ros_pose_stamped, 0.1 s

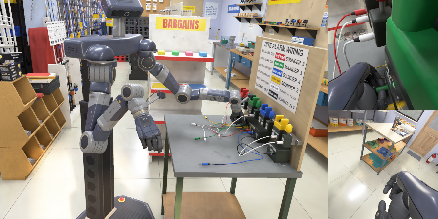R 423 -344 183, 19 18 -97, 70 -71 0, 8, tips 17 30 106, 18 63 108, 7 44 74, -10 40 66, -21 39 60. L 640 490 21, 54 -1 -84, 47 -83 30, 0, tips 13 -36 105, 18 -57 109, 6 -45 63, -10 -43 55, -22 -42 51. Base. Camera 792 -1163 661, -37 87 -33, 91 41 5
right_pose: {position: {x: 0.4225, y: -0.3442, z: 0.1835}, orientation: {x: -0.917, y: -0.377, z: -0.122, w: 0.050}}
right_gripper: {position: 0.0083}
right_thumb: {thumb_x: 0.0169, thumb_y: 0.0302, thumb_z: 0.1059}
right_index: {index_x: 0.0176, index_y: 0.0635, index_z: 0.1079}
right_middle: {middle_x: 0.0066, middle_y: 0.0435, middle_z: 0.0736}
right_ring: {ring_x: -0.0098, ring_y: 0.0403, ring_z: 0.0657}
right_little: {little_x: -0.0215, little_y: 0.0387, little_z: 0.0598}
left_pose: {position: {x: 0.6395, y: 0.4905, z: 0.0212}, orientation: {x: 0.918, y: 0.279, z: 0.268, w: 0.084}}
left_gripper: {position: 0.0000}
left_thumb: {thumb_x: 0.0134, thumb_y: -0.0362, thumb_z: 0.1054}
left_index: {index_x: 0.0183, index_y: -0.0567, index_z: 0.1092}
left_middle: {middle_x: 0.0062, middle_y: -0.0450, middle_z: 0.0627}
left_ring: {ring_x: -0.0098, ring_y: -0.0428, ring_z: 0.0554}
left_little: {little_x: -0.0219, little_y: -0.0419, little_z: 0.0506}
base: {forward: 0.0000, left: 0.0000, turn_left: 0.000}

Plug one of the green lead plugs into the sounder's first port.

right_pose: {position: {x: 0.4231, y: -0.3435, z: 0.1834}, orientation: {x: -0.917, y: -0.377, z: -0.121, w: 0.050}}
right_gripper: {position: 0.0084}
right_thumb: {thumb_x: 0.0168, thumb_y: 0.0305, thumb_z: 0.1058}
right_index: {index_x: 0.0175, index_y: 0.0632, index_z: 0.1078}
right_middle: {middle_x: 0.0066, middle_y: 0.0433, middle_z: 0.0734}
right_ring: {ring_x: -0.0098, ring_y: 0.0402, ring_z: 0.0657}
right_little: {little_x: -0.0208, little_y: 0.0388, little_z: 0.0591}
left_pose: {position: {x: 0.6361, y: 0.4897, z: 0.0221}, orientation: {x: 0.918, y: 0.277, z: 0.271, w: 0.084}}
left_gripper: {position: 0.0003}
left_thumb: {thumb_x: 0.0198, thumb_y: -0.0562, thumb_z: 0.0934}
left_index: {index_x: 0.0234, index_y: -0.0364, index_z: 0.0939}
left_middle: {middle_x: 0.0062, middle_y: -0.0450, middle_z: 0.0628}
left_ring: {ring_x: -0.0102, ring_y: -0.0435, ring_z: 0.0554}
left_little: {little_x: -0.0222, little_y: -0.0419, little_z: 0.0510}
base: {forward: 0.0001, left: 0.0001, turn_left: 0.000}
